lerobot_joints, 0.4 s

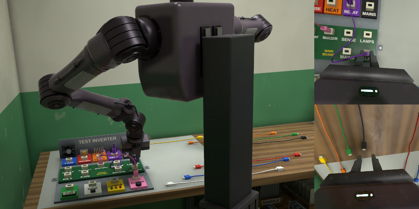R joints 50 94 -99 105 -42 -7 -135, 249 -477 909, -1 2 -100, -78 62 2, 30. L joints 60 16 -110 98 -35 -48 114, 377 -70 901, 39 -27 -88, -58 -82 -1, 17. Torso joints 905. Base. Camera -612 840 1442, 66 -71 -23, -74 -67 -5
{"right_j1.pos": 50.5, "right_j2.pos": 94.4, "right_j3.pos": -99.3, "right_j4.pos": 105.1, "right_j5.pos": -42.4, "right_j6.pos": -7.3, "right_j7.pos": -134.8, "right_grip.pos": 27, "left_j1.pos": 60.3, "left_j2.pos": 16.3, "left_j3.pos": -110.2, "left_j4.pos": 97.7, "left_j5.pos": -34.6, "left_j6.pos": -48.3, "left_j7.pos": 114.0, "left_grip.pos": 15, "t1.pos": 905.2, "forward.pos": 0.0, "left.pos": 0.0, "turn_left.pos": 0.0}

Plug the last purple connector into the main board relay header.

{"right_j1.pos": 49.7, "right_j2.pos": 94.4, "right_j3.pos": -99.6, "right_j4.pos": 104.3, "right_j5.pos": -40.6, "right_j6.pos": -8.4, "right_j7.pos": -138.6, "right_grip.pos": 27, "left_j1.pos": 59.3, "left_j2.pos": 15.2, "left_j3.pos": -111.4, "left_j4.pos": 94.3, "left_j5.pos": -32.3, "left_j6.pos": -46.5, "left_j7.pos": 112.3, "left_grip.pos": 0, "t1.pos": 903.7, "forward.pos": 0.1, "left.pos": -0.1, "turn_left.pos": 0.0}
